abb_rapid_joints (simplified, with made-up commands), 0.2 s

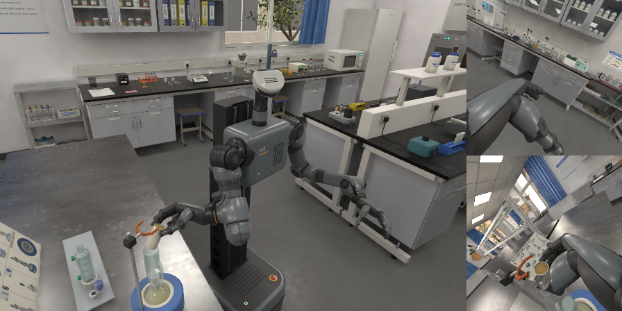R joints 16 3 43 123 -90 -97 127, 202 -592 328, -7 -96 -26, -100 8 -2, 26, tips 18 24 123, 25 66 124, 6 66 124, -14 43 56. L joints -4 26 -2 113 -134 43 -130, 561 126 119, 35 -79 -51, -91 -41 -1, 96, tips 17 13 122, 29 -106 123, 6 -107 125, -18 -107 121. Torso joints 609. Base. Camera 778 -887 887, -63 63 -46, 70 71 3
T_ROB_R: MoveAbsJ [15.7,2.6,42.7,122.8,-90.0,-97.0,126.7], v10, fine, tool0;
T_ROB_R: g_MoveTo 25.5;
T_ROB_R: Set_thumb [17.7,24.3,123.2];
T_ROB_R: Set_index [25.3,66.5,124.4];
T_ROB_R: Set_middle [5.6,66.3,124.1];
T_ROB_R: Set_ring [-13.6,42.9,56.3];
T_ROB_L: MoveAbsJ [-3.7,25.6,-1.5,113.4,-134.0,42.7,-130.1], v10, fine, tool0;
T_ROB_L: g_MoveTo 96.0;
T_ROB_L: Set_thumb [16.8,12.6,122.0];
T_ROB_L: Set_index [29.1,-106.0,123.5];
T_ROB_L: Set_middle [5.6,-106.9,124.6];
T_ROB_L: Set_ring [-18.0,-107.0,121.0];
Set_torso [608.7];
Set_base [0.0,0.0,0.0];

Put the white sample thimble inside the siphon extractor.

T_ROB_R: MoveAbsJ [18.6,3.7,44.9,121.9,-88.2,-98.4,122.5], v60, fine, tool0;
T_ROB_R: g_MoveTo 10.7;
T_ROB_R: Set_thumb [17.9,34.3,121.5];
T_ROB_R: Set_index [25.3,60.9,123.0];
T_ROB_R: Set_middle [5.6,60.8,122.2];
T_ROB_R: Set_ring [-13.5,43.0,56.2];
